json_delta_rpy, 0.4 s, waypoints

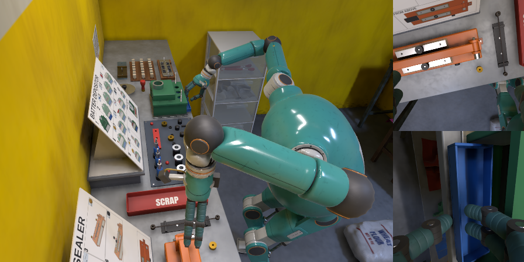R 482 -444 33, 48 14 -86, 83 25 50, 14, tips 0 -16 145, 12 15 146, -12 15 147. L 394 464 301, 0 0 -100, 0 -100 0, 126, tips 0 75 145, 12 -74 147, -12 -74 147. Base. Camera 397 858 862, 2 -78 -63, -99 -8 7

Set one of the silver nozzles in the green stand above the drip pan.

{"right": {"position": {"x": -31.3, "y": -9.5, "z": 1.2}, "rotation": {"roll": 0.0, "pitch": -0.7, "yaw": -0.4}, "thumb": {"thumb_x": 0.0, "thumb_y": -0.1, "thumb_z": 0.0}, "index": {"index_x": 0.0, "index_y": 0.1, "index_z": 0.1}, "middle": {"middle_x": 0.0, "middle_y": 0.1, "middle_z": 0.1}}, "base": {"forward": -0.1, "left": 0.0, "turn_left": 0.0}}
